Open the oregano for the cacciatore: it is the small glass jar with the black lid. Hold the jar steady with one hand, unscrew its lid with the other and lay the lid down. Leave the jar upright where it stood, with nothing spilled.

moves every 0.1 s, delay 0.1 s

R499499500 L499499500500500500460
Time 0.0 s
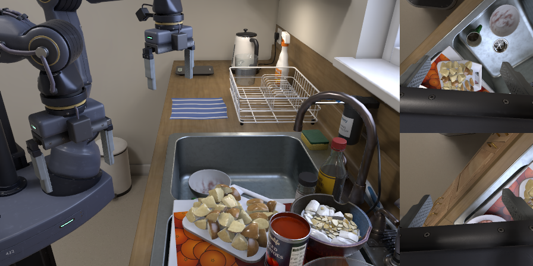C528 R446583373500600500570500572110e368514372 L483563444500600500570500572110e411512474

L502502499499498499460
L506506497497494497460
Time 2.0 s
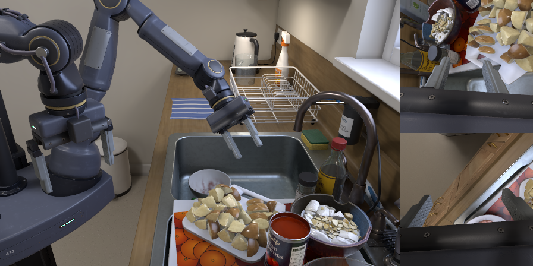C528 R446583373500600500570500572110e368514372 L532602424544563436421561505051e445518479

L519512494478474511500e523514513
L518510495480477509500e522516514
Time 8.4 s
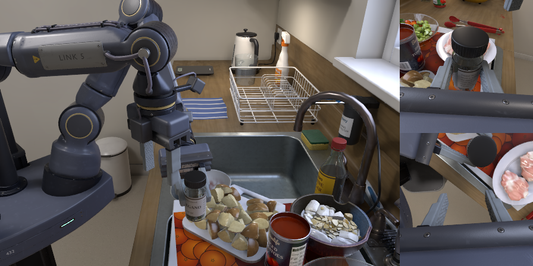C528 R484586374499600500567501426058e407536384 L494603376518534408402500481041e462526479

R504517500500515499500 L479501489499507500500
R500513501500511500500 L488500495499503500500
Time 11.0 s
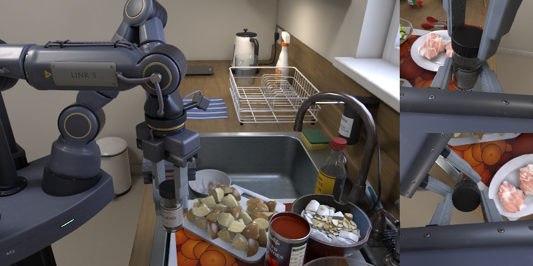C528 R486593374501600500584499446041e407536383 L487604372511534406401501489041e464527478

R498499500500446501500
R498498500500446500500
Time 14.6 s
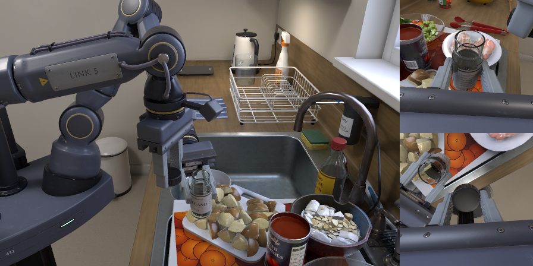C528 R486586374500600500458500409041e409541365 L507602383532534412406500466041e458525480

R504518499500504500500 L547496528500482500500
R507526499500505500500 L547498528500482500500
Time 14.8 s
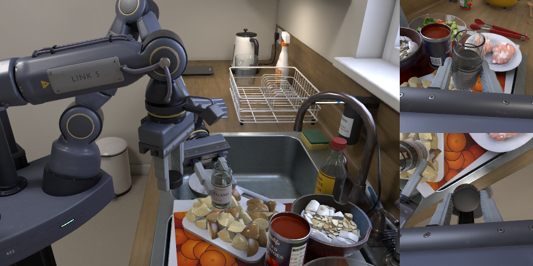C528 R487589373500600500456500410041e410542365 L517601389543534416411500454041e458525481

R510535499500506500500 L548499529500481500500
R512539499500506499500 L547501529500482500500
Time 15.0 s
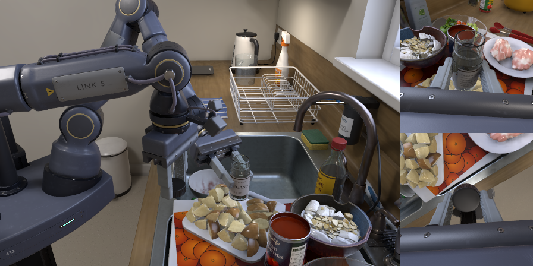C528 R489595373500600500452500412041e412545364 L528601395554534423418500443041e459525480

R512541499500507499500 L547502530500482499500
R511539499500507499500 L545504528500482499500e514508497
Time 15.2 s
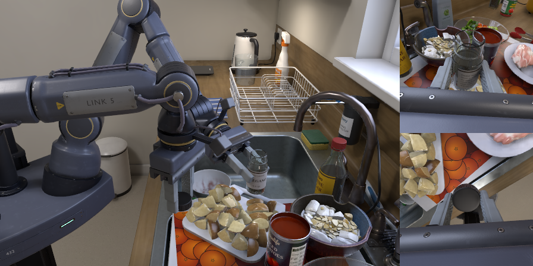C528 R491602373500600500449500414041e413546364 L536602400562534429425499434041e460525480

R510539499500506500500 L542508526500483500500
R508537499500505500500 L537512521500486500500
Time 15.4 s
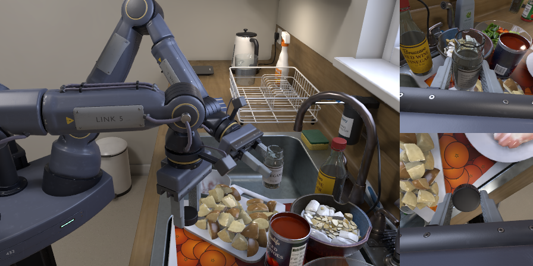C528 R494611373500600500445500417041e416550364 L546602406571533437434500425041e463527479

R505533499500504500500 L529518512500491500500
R502530499 L522525504500494500500
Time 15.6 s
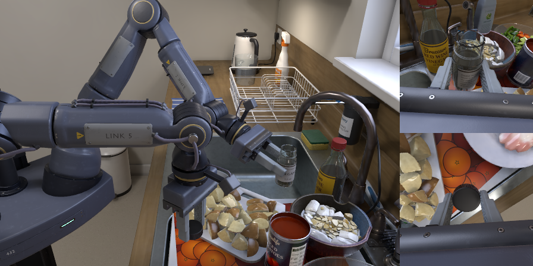C528 R497621373500600500441500419041e419556364 L556606412578534447443500417041e469531477

R500526500 L516528498
R499521500500500499500 L512528493
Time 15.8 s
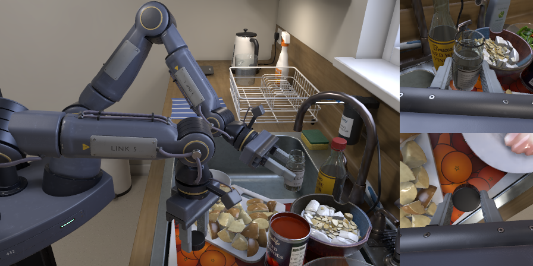C528 R497627372500600500440500420041e420558363 L561612412579534449446499416041e475535475

R498514500 L509523493
R498508500 L507517494
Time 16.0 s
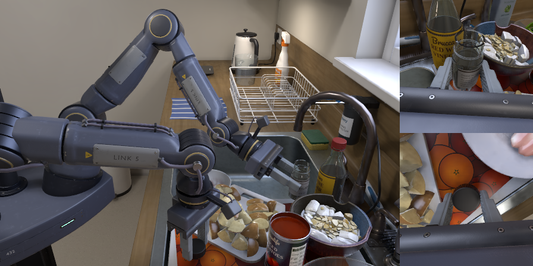C528 R497632372500600500440500420041e420559363 L563619410579534449446499416041e479540474

R498504500 L504510496
R498502500500500500514 L502506497
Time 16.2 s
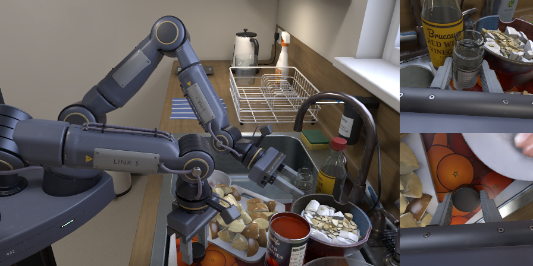C528 R497633372500600500440500420041e420559363 L565622409579534449446499416041e481542473

L501503498
R499500500 L500501499500500499511
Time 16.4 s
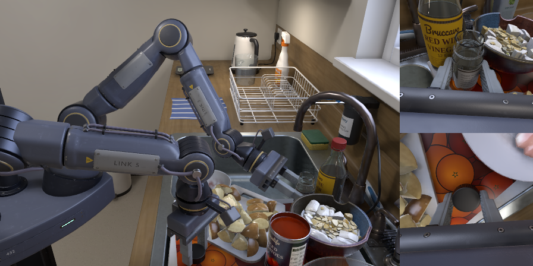C528 R497634372500600500440500420041e420559363 L566623409579534449446499416041e482542472

hold
L498499500500500500500
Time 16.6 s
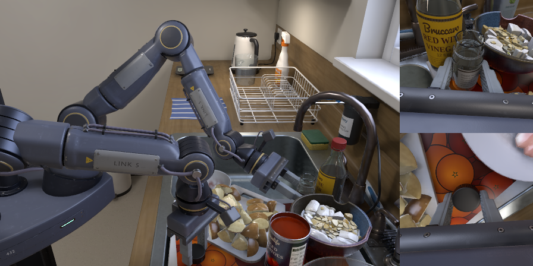C528 R497634372500600500440500420042e420559363 L566624408579534449446500416041e483543472

hold
hold
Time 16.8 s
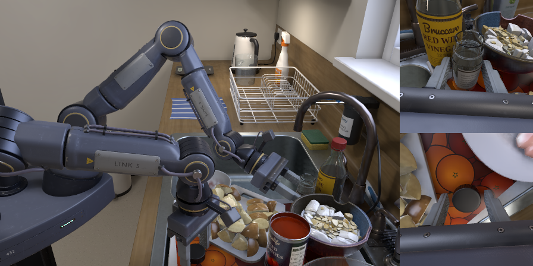C528 R497634372500600500440500420055e421559363 L566624408579533449446500416052e483543472

hold
R498498500 L498499501
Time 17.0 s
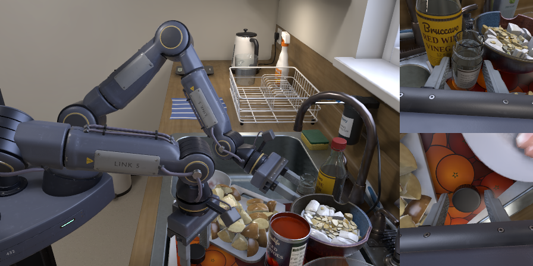C528 R497634372500600500440500420055e421559363 L566624408579534449446500416052e483543472

R498496500 L496498502
R498492500 L493496504
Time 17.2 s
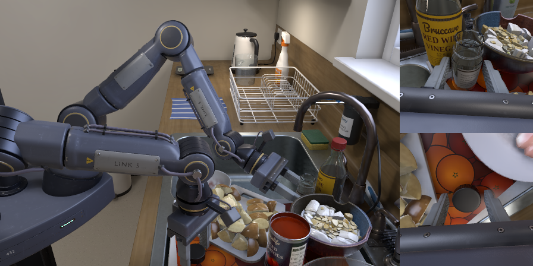C528 R497634372500600500440500420055e420559363 L566624409579534449446500416052e483543472

R497484500 L488492507
R495476501 L482488510e488489509
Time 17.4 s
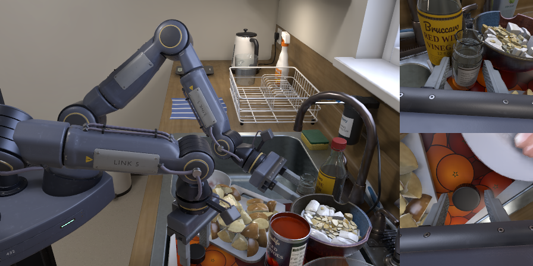C528 R497632372500600500440500420055e420559363 L565623409579534449446500416052e482542473

R492467501 L476482514e481483512
R489461501 L473476516e474477511
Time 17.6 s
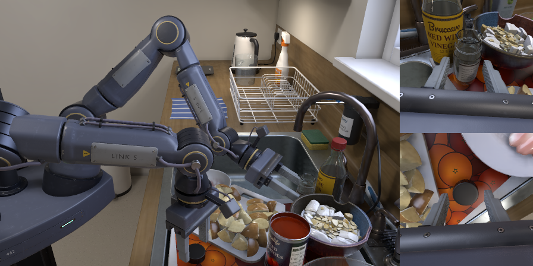C528 R497628372500600500440500420055e419557363 L561621411579534449446500416052e479540474

R488461501 L473472516e469475509
R488464501 L476473514e469477508
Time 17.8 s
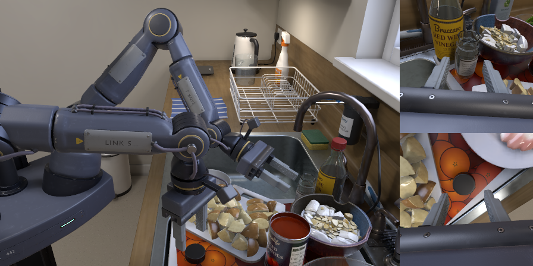C528 R495620373501600500440500420055e417552363 L556616415580534450446500416052e473535477

R490473501 L482479511
R493483501 L488487507
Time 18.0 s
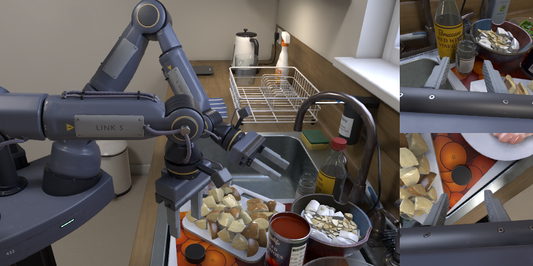C528 R492612373501600500440500420055e414548363 L551611418580534449446500416052e466529479

R496493500 L494494503
hold
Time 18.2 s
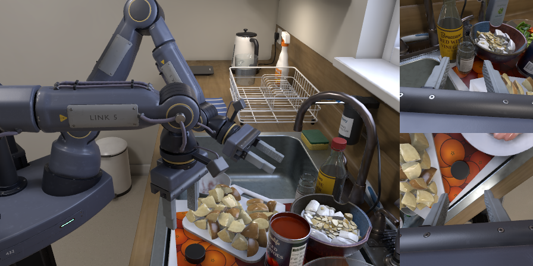C528 R491608373500600500440500420055e413547363 L548608420579534449446500416052e462527479

R498499500
hold
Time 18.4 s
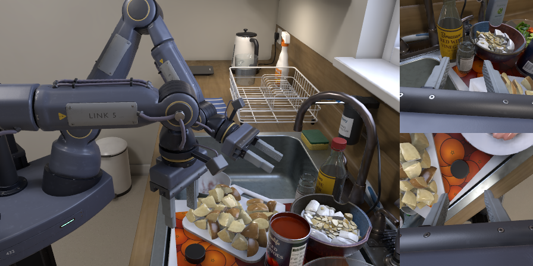C528 R491608373500600500440500420055e413546363 L548608420579534449446500416052e462526479

hold
hold
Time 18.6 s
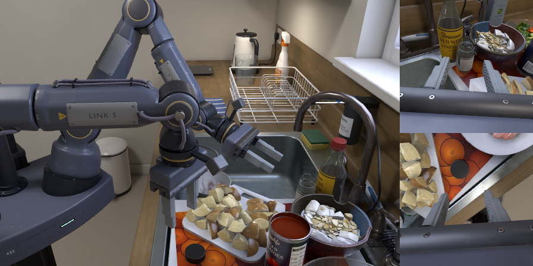C528 R491608373500600500440500420055e413546363 L548608420579534449446500416052e462526479

hold
hold
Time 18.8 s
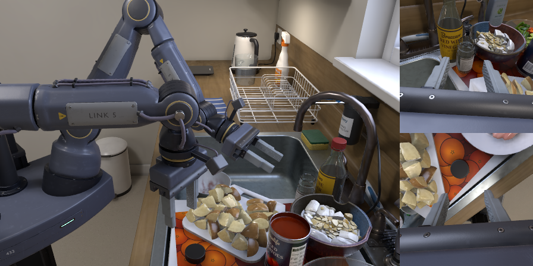C528 R491608373500600500440500420055e413546363 L548608420579534449446500416052e462526479

hold
hold
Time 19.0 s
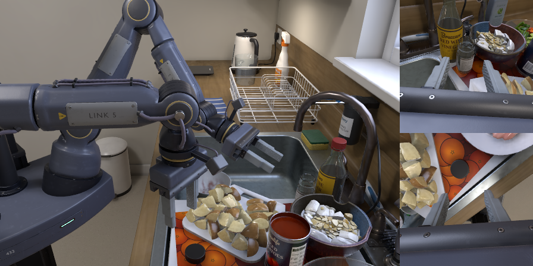C528 R491608373500600500440500420055e413546363 L548608420579534449446500416052e462526479

done
